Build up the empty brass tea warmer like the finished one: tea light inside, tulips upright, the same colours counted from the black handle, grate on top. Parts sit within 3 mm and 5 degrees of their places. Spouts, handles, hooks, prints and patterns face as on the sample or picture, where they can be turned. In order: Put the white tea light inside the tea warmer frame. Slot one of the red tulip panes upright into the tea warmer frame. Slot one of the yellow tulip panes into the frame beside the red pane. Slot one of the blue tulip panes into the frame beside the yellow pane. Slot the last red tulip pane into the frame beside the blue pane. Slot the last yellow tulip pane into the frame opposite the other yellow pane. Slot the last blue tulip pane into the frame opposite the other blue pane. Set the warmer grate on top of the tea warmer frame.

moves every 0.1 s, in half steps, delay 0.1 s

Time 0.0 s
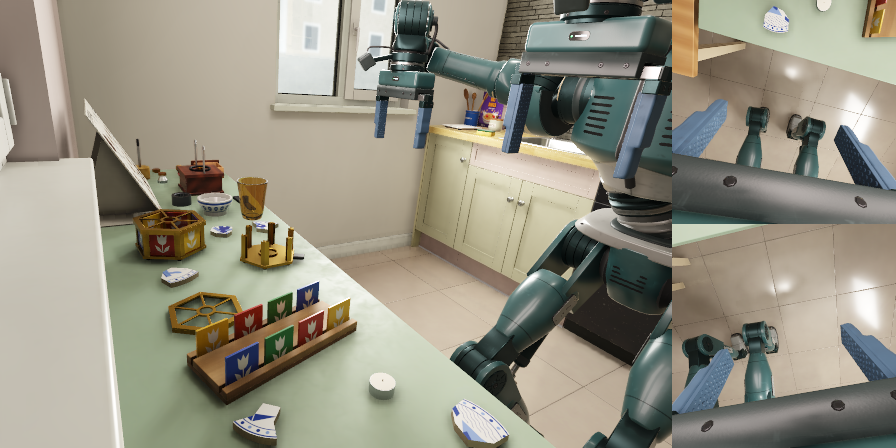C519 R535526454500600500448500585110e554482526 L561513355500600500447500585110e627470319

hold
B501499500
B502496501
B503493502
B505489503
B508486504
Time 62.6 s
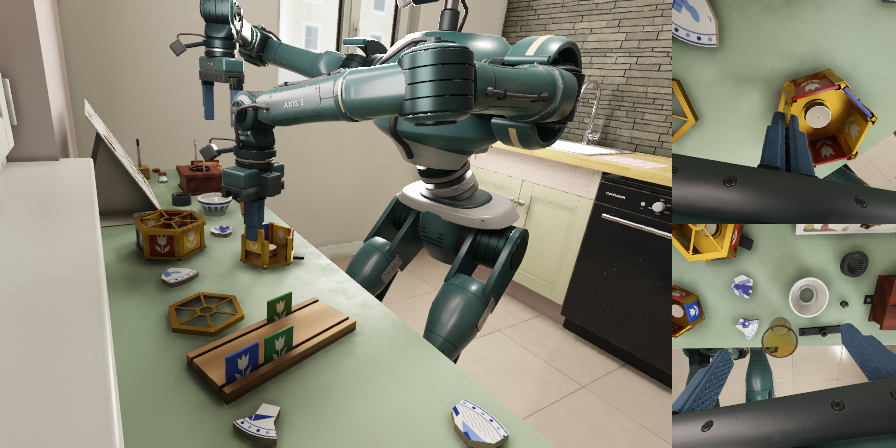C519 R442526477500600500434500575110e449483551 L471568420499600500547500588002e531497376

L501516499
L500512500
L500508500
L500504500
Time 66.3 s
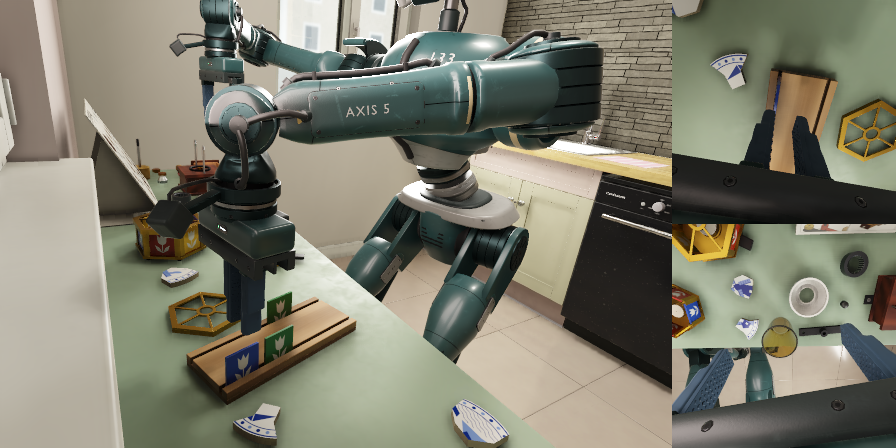C519 R442526477500600500434500575110e449483551 L481562346500600500430499572020e555496357

L502500493
hold
hold
L499510501
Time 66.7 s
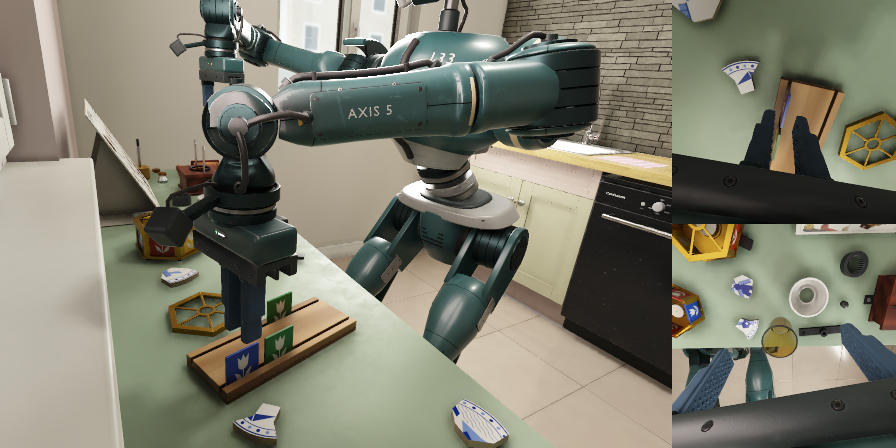C519 R442526477500600500434500575110e449483551 L481562343500600500428500569020e555496357

L499522501
L499536501
L500544500e497518503
L500538500e497514503
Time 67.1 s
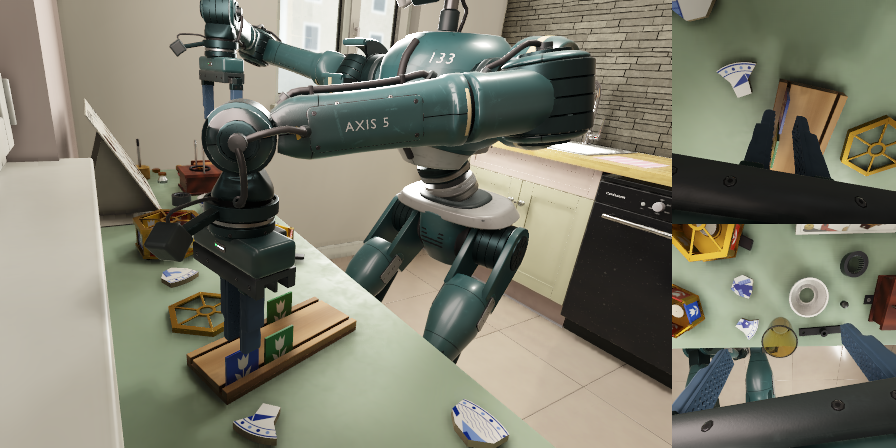C519 R442526477500600500434500575110e449483551 L481567344500600500428500569020e554498357

L500524500e497506503
L500512500e501504501
hold
L500502500500498500500
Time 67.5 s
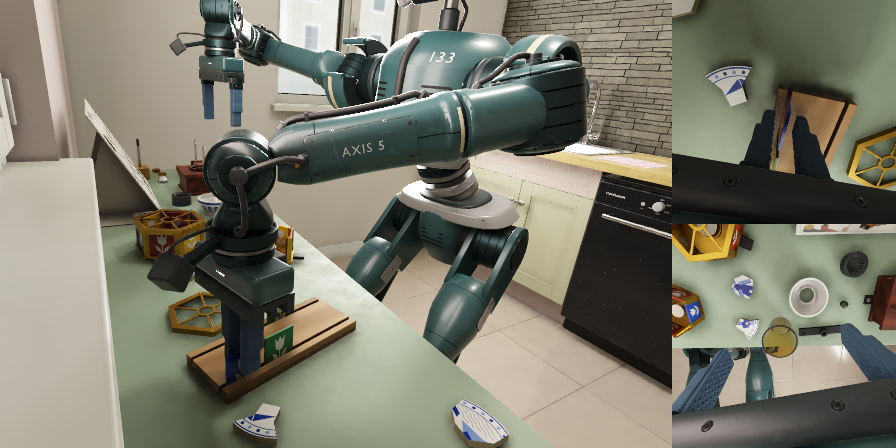C519 R442526477500600500434500575110e449482551 L481573344500600500428500569020e553500358

L499498499500498500480
hold
hold
hold
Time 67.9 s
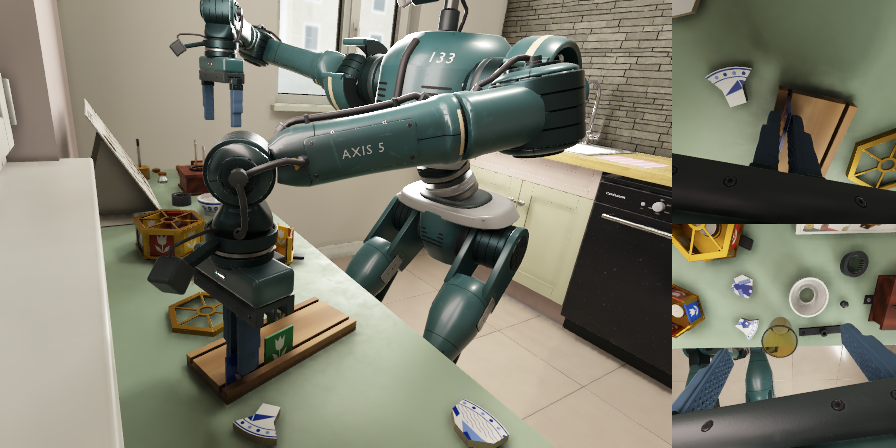C519 R442526477500600500434500575110e449483551 L481573344500600500427500568005e553501358

L501498501
L501488501
L500474500
L500448500500502500500
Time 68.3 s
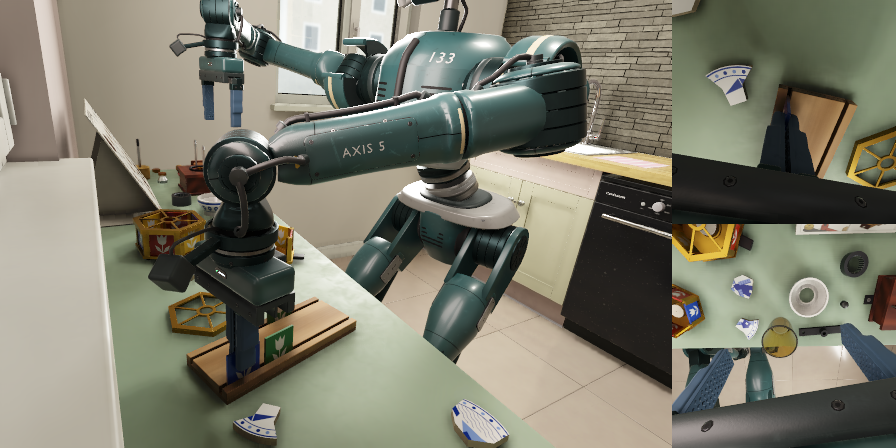C519 R442526477500600500434500575110e449483551 L481572344500600500427500569002e554500357

L500428506500504500500
L501430531501508501500
L501446561500510500500e510466496
L499472584500510500500e503470500
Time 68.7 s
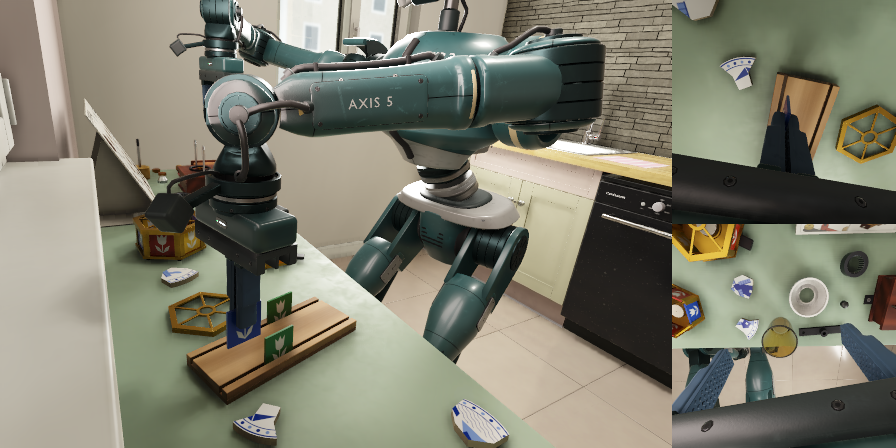C519 R442526477500600500434500575110e449483551 L481559347500600500430500571002e556494356

L500494596501508499500
L501506601501508499500
L501504601501508499500
L501504601501508499500
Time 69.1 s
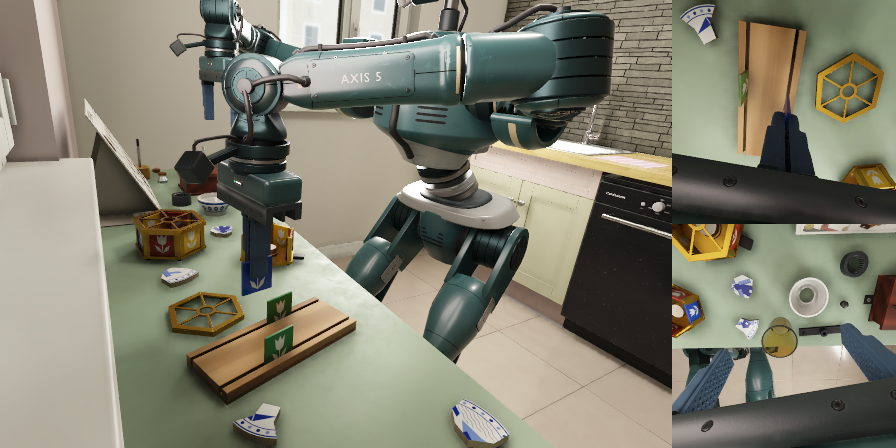C519 R442526477500600500434500575110e449483551 L481555367500600499435500576002e556490357

L500504602500508500500
L500504602501508501500e471492518
L500504602503510500500
L501504601501510499500
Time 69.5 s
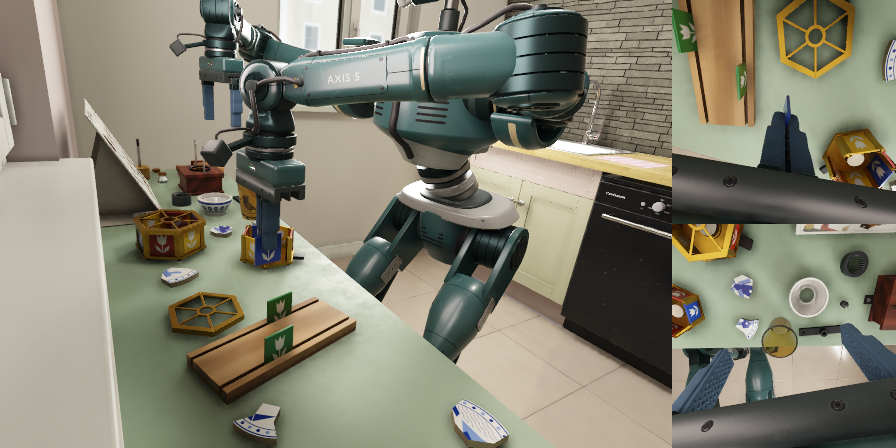C519 R442526477500600500434500575110e449483551 L481556389499600500440500580002e550489360

L501504601500508500500
L502502592500506500500
L499502581500506500500
L501502558500506500500
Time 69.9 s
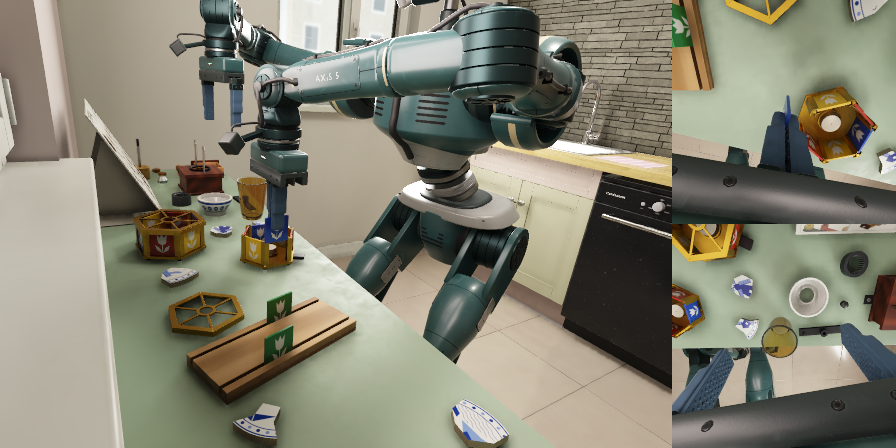C519 R442526477500600500434500575110e449483551 L481557411500600500445500583002e541489366

L501502534e484496515
L500502516e494496505
Le499500501
L500500500
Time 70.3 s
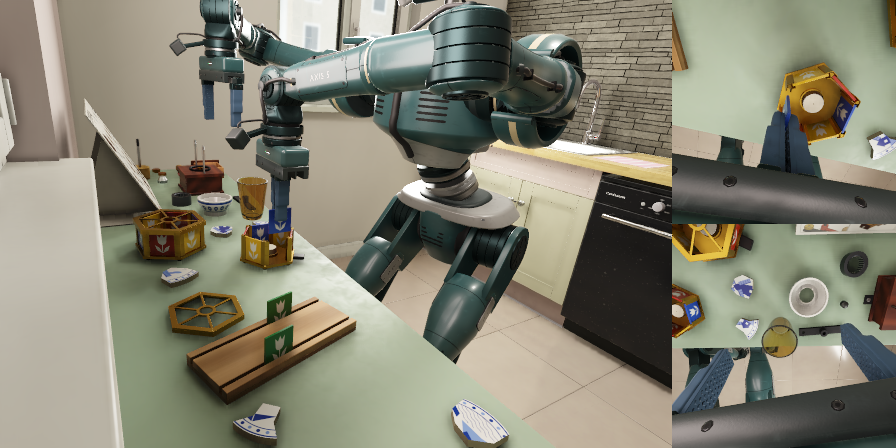C519 R442526477500600500434500575110e449482551 L482557420500600500447500585002e537488370

hold
hold
hold
L497508497
L495516497500502500500
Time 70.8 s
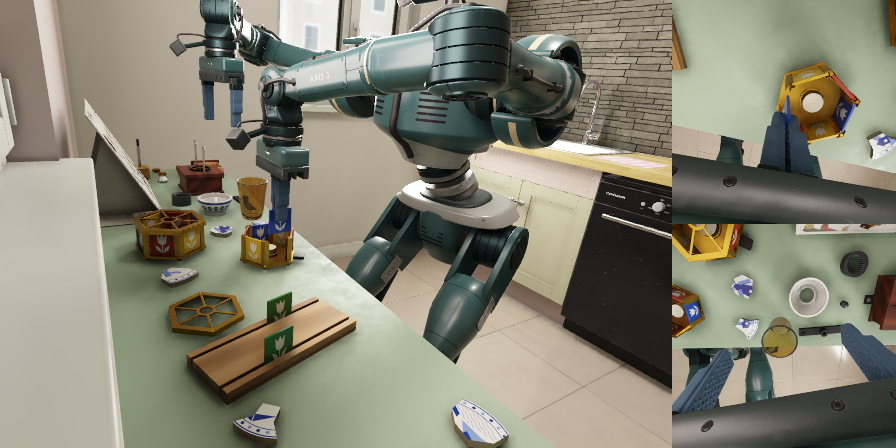C519 R442526477500600500434500575110e449483551 L482557420500600500447500585002e537489370

L496520498
L499520499
L500524500
L500530500
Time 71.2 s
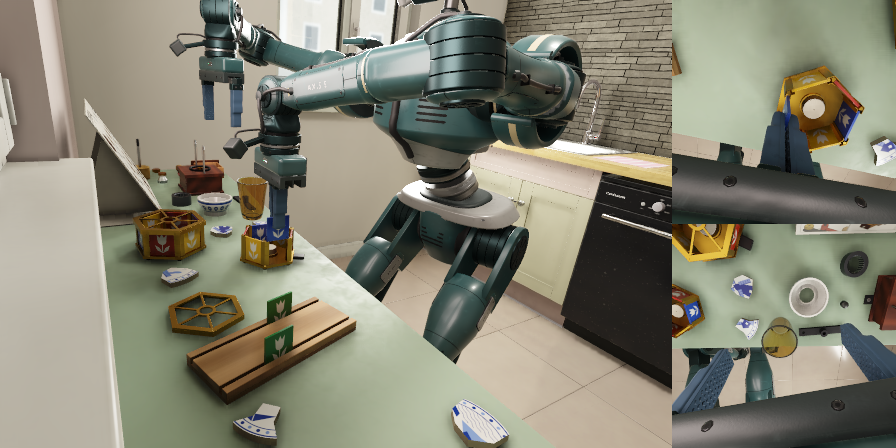C519 R442526477500600500434500575110e449483551 L481561420500600500448500585002e536491370

L500530500
L500528500
L500526500e499508501
L500522500e499506501
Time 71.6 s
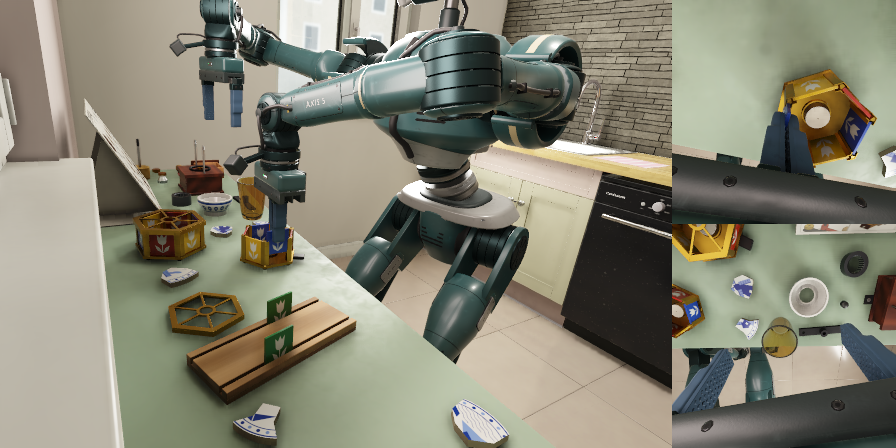C519 R442526477500600500434500575110e449483551 L481567420500600500448500585002e536495370

L500516500e500506500
L500512500
L500508500
L500504500
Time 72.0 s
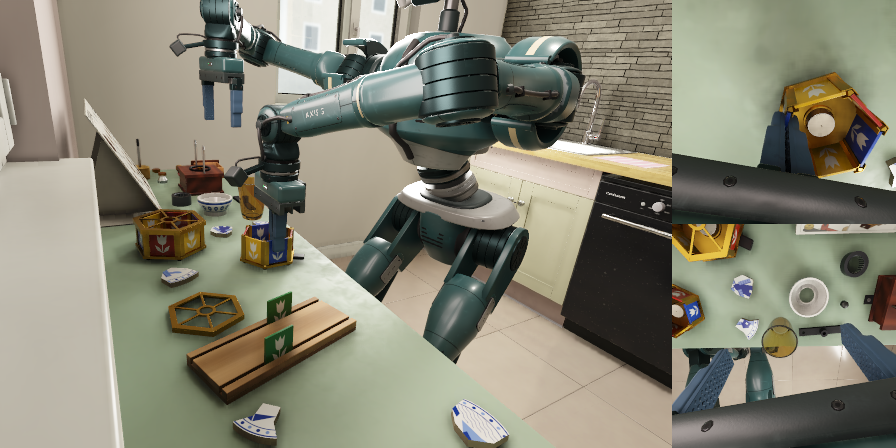C519 R442526477500600500434500575110e449483551 L481571420500600500448500585002e535496371

hold
hold
L500500500
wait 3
L500500500500500500518
hold
hold
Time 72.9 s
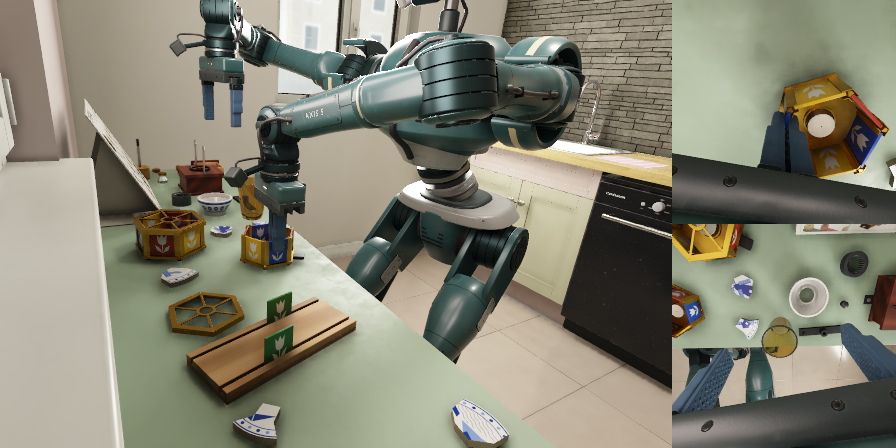C519 R442526477500600500434500575110e449483551 L481571420500600500448500585004e535496371

hold
hold
hold
L500496500
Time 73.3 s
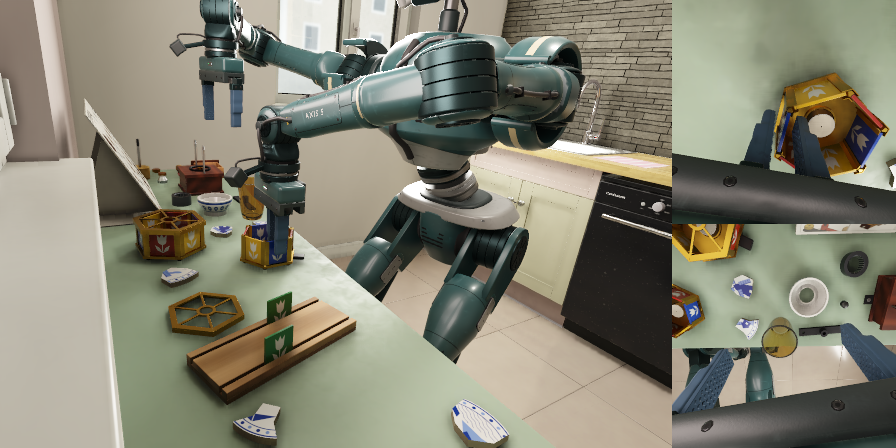C519 R442526477500600500434500575110e449483551 L481571420500600500448500585020e535496371

L500486500
L499472496500498500532
L494450487500496500500
L485446468500492500500
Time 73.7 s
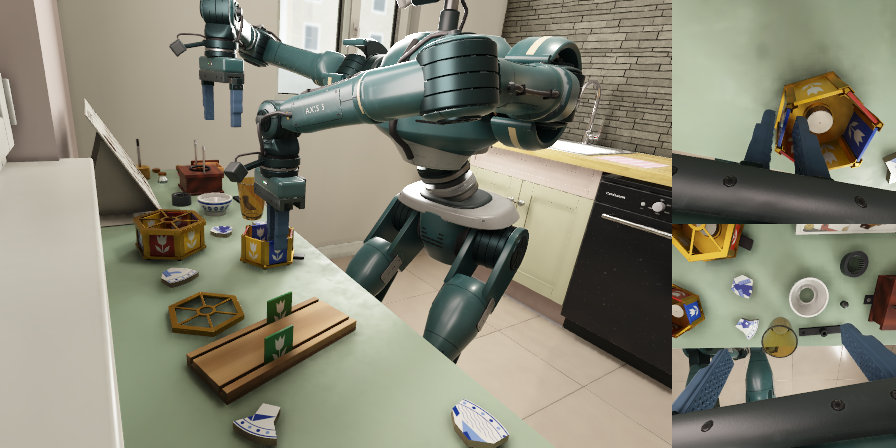C519 R442526477500600500434500575110e449483551 L481568419500600500447500585020e536495370

L471470437500480500500
L461492417500472500500
L457502410500470500500e507502493
L456504408500470500500
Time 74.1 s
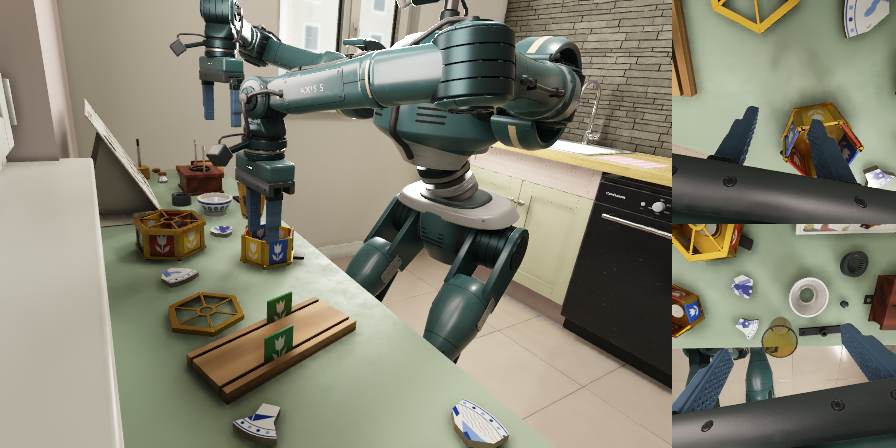C519 R442526477500600500434500575110e449483551 L475561407500600500436500577052e539492368

L456506408500470500500
L459512411499472501500
L463520423499480501500
L471526440499488501500
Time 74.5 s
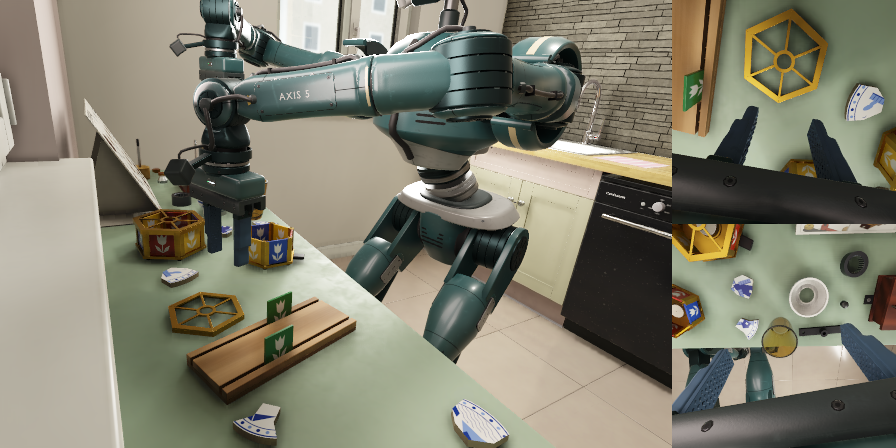C519 R442526477500600500434500575110e449483551 L465563387500600500420500561052e538495369

L482526462
L491520481
L496510493
hold
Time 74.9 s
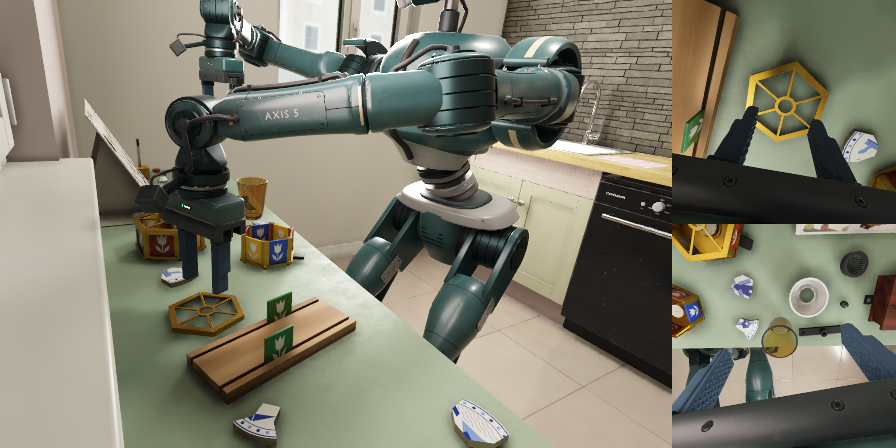C519 R442526477500600500434500575110e449483551 L461568378500600500417500556052e535499371

hold
L500512503
L500526506e494504505
L500540506e495512507
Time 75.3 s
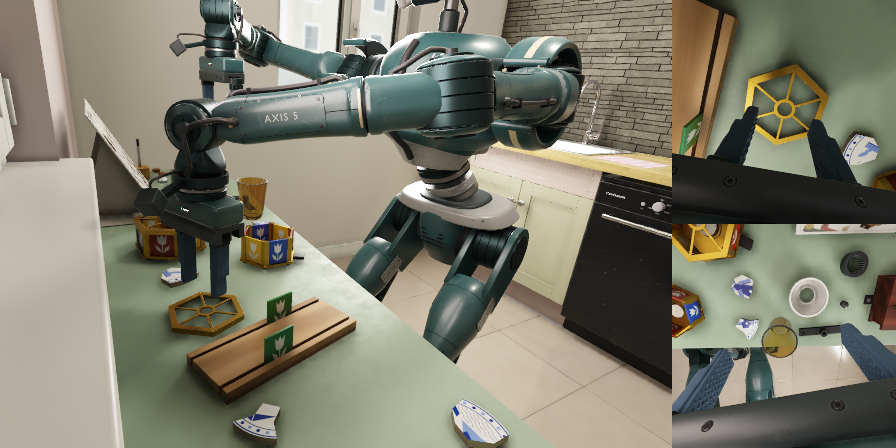C519 R442526477500600500434500575110e449483551 L461569378500600500417500556052e535500371

L500544503
L501540501
L500528500
L500516500
